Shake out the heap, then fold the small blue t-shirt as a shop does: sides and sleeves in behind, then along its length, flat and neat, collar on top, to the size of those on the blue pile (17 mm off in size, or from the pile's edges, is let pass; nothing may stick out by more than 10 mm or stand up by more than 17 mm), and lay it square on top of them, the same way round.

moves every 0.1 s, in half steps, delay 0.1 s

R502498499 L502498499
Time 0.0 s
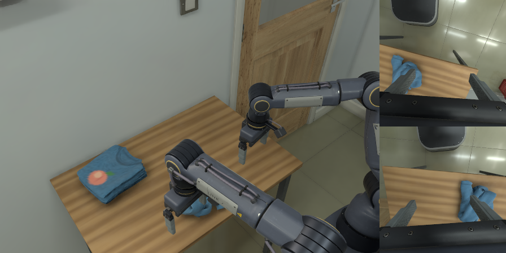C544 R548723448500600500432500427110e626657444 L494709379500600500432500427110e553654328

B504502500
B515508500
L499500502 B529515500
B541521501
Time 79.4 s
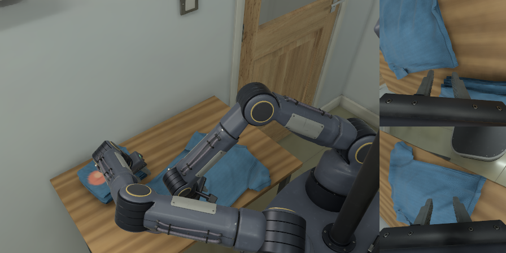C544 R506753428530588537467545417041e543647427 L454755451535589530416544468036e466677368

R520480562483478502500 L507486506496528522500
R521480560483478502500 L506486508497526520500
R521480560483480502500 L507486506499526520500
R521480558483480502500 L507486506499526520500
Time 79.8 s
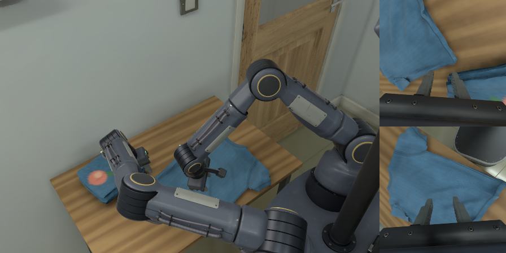C544 R510749441523593529480534408041e550639441 L454753453527594522406530485036e468672372

R521480560481478501500 L506486508498528522500
R521480560481478503500 L506486508496528522500
R518484561483480502500 L506486508497526520500
R506490568487474503500 L505490505498526514500
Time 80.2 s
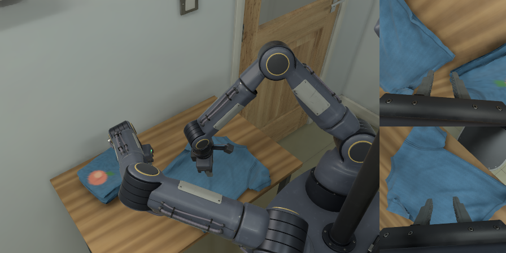C544 R514746454518596520495521402041e559634455 L455750454516597516401515504036e470667375

R491500572489470503500 L505496504497528510500
R481506576489468503500 L506500502496528507500e502510515
R481506576491466504500 L508498502496526507500
R483506578491466504500 L507498504496526507500
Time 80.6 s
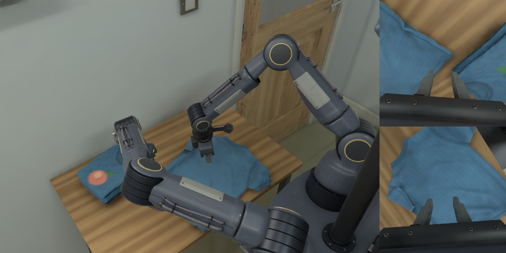C544 R511747470512598515517513402041e563637467 L456750455513599511403510524036e470667378

R483504576491466504500 L505498504495526509500
R483506576491466504500 L506498502495526509500
R482506574491466504500 L506498502496528507500
R483506576491466504500 L505498504496528507500
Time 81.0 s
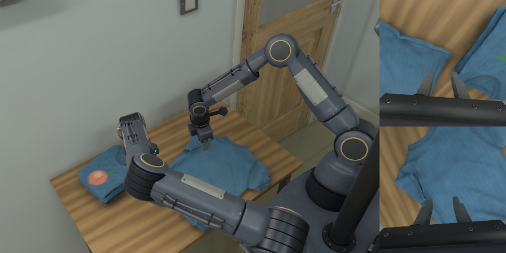C544 R507748486507599510541507409041e567644477 L457750456508599506409505542036e472667381

R482506574491466504500 L505500504496526507500
R484506574491466504500 L506498502498526508500
R484506574491466504500 L506498502498528508500
R482504572491466504500 L503498503496528507500
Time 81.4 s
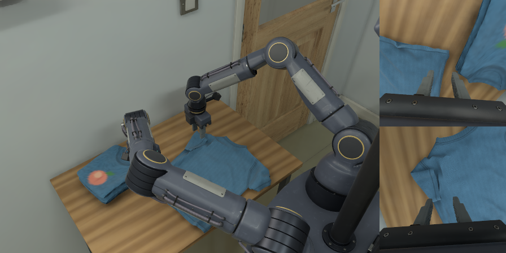C544 R504749500503600505559502419041e569650484 L457750457504600503418502557036e473666383

R483504570491468504500 L505498504496524507500
R490502545495480503500 L504498501498514506500
L502498499499506502500
hold
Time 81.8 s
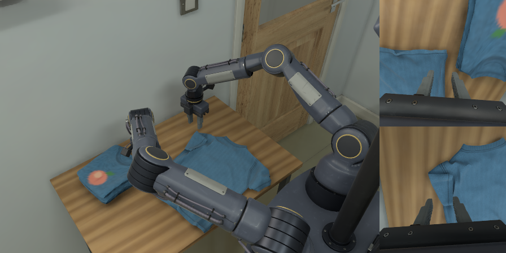C544 R500750512501600500573499432041e569660489 L458750457500600500427500568036e474666384

hold
hold
hold
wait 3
R510510492509500511494e525484509 L499514496500500500494
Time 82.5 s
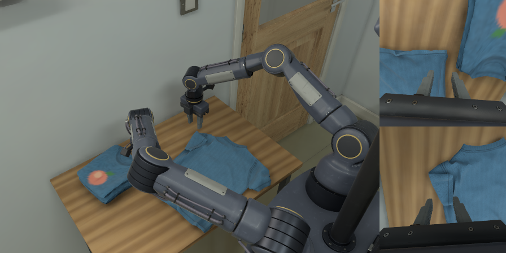C544 R500750511501600500573500431041e569660489 L458750457501600500427501568036e474666385

R521520485521500522500 L495528495
R526522480526500528500 L493534494
R526518480527500530500 L491532493e493530502
R524520480527500528500 L491534493
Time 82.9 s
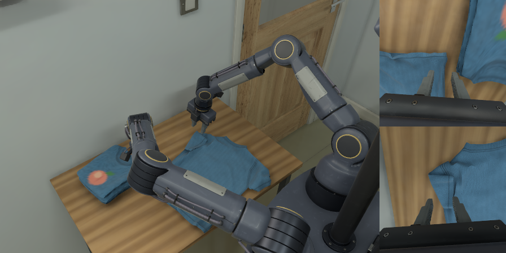C544 R504754509486598515571521433035e575652489 L456756456501600500427501568030e473669385

R522518479526498528494 L493534494
R517514484519500522500 L495526495
R514508487512500516500 L497518497
R515508490508500508500e469488460 L497512497
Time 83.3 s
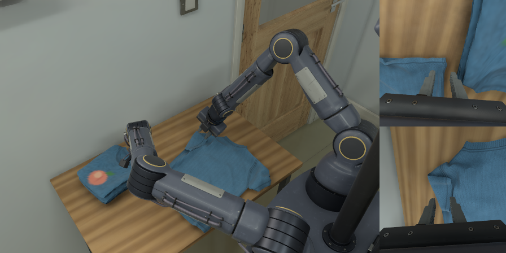C544 R508758505468589531565545439029e570640476 L455762456501600500427501568030e472674385

R519510491509500507500e495502496 L499512498
R517510490511502511500e518516532 L499512498
R516512488516500519497e540534565 L499518498
R514512485520500524500 L495526495
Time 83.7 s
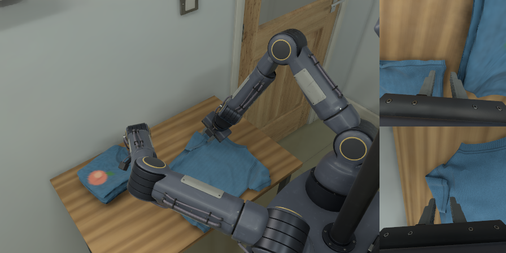C544 R512761503461584538562554443029e572642480 L454766455501600500427501569030e472676385

R505510491517500521500 L497528497
R494512500 L499524498
R487516509 L501522498
R489518511 L501522498
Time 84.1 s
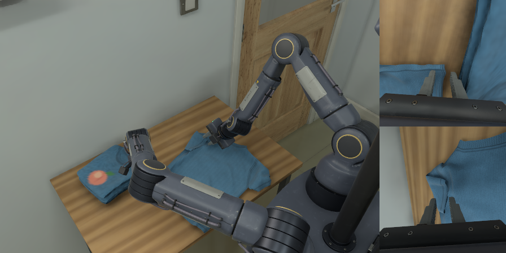C544 R511764503454577544556564447026e575650488 L453772455501600500427501568030e472680386

R494514507 L502516499
hold
hold
hold
hold
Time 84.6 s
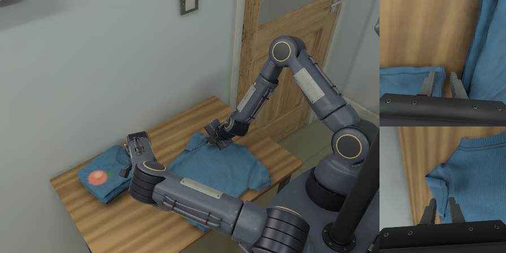C544 R511766504454577544556564447026e575652489 L453774455501600500427501568030e472681387

R501498504492512500500
R502498509484524500500
R502498509480528499500
R502498507480528499500
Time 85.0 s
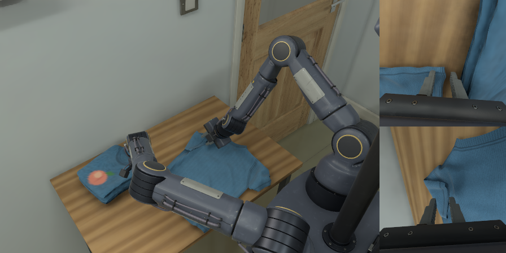C544 R511766505460582542548557434026e573650487 L453774455501600500427501568030e472681387

R502498509480530499500
R502498509478530498500
R502498507480530499500
R500498506479530500500
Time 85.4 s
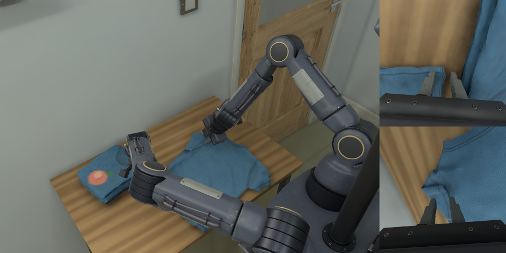C544 R511765507470588537533546417026e571647483 L453774455501600500427501568030e472681387

R502500507480530499500
R502500507478530498500
R503498505478530498500
R503498505480530499500
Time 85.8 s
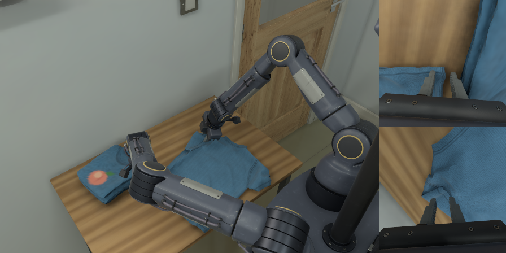C544 R510765509478593528514532406026e573650487 L453774455501600500427501568030e472681387

R501498504480530499500
R500498506477530500500
R500498506477530500500
R500498506480530499500
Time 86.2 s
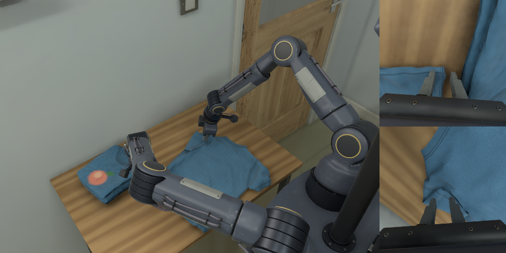C544 R510765510483597517492516402026e577655492 L453774455501600500427501568030e472681387

R501502504485530496500
R500506506489532495500
R500510506491532495500
R500508506491534495500
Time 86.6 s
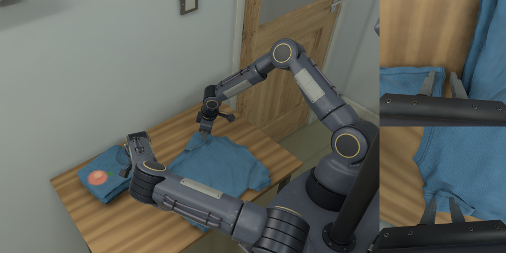C544 R510766512489599511473508404026e577658493 L453774455501600500427501568030e472681387

R500508506489534495500
R500508506489532495500
R500508506491532493500
R500510506491532493500
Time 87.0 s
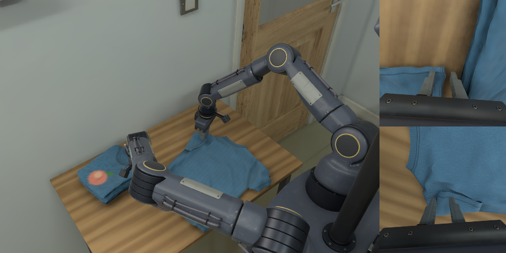C544 R510769514496600505448502415026e573663493 L453774455501600500427501568030e472681387

R500508506491532495500
R503510505491532495500 L502500499
R501510502495520496500 L502504499
R500514500 L502508499
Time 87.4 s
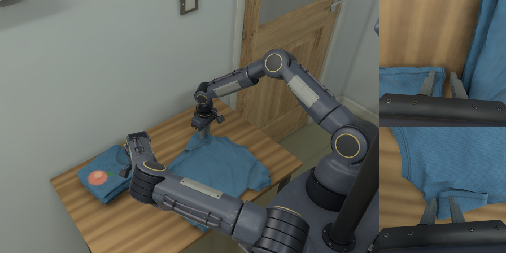C544 R510771515500600499432499427026e571668493 L453774455501600500427501568030e472681387

R501514498 L501510498
R502516499 L501510498
R502514499 L501510498
R502512501 L502510499
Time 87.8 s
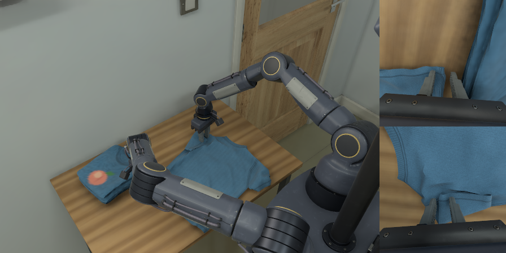C544 R510775515500600499432500427026e570670493 L453777455501600500427501568030e472683387

R500506500 L502506499
R501502498
hold
hold
hold
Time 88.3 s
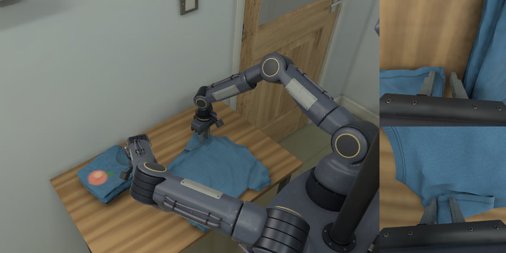C544 R510776515500600500432500427026e570671493 L453777455501600500427501568030e472683387

hold
R502500499500500500497 L502502499500500500497
L502502499500500500496
hold
R501500498500500500508
hold
R501498498500500500497
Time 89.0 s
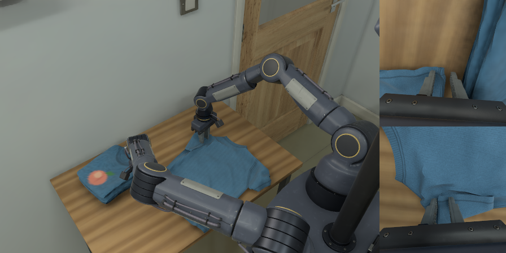C544 R510776515500600499432500427023e570671493 L453777455501600499427501568029e472683388

hold
R502498501 L502502501501500502497
R502498501500500500508
L502502501502500501497
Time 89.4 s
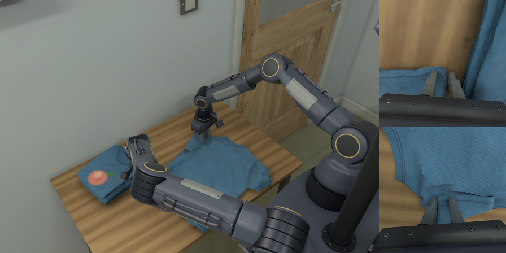C544 R510776515500600499432500427020e570671493 L453777455500600500427501568023e472683388

R501498498500500500497
L501502498500500500497
hold
L502502499500500500497
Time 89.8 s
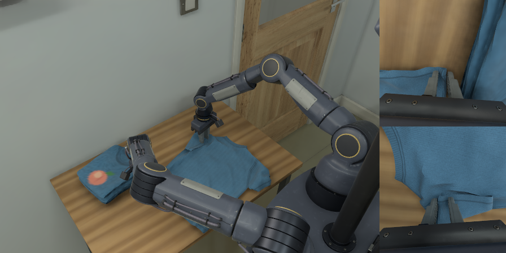C544 R510776515500600499432500427022e570671493 L453777455501600500427501568017e472683387

hold
R502500499500500500497 L500502500502500501497
hold
R502500499500500500497 L501502498500500500497
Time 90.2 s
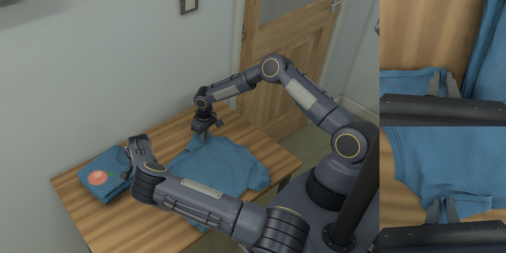C544 R510776515500600499432500427014e570671493 L453777455501600500427501568012e472683387

L502502499
R501498498500500500497 L502502499499500502497
hold
R501498498500500500497 L502502499502500501500
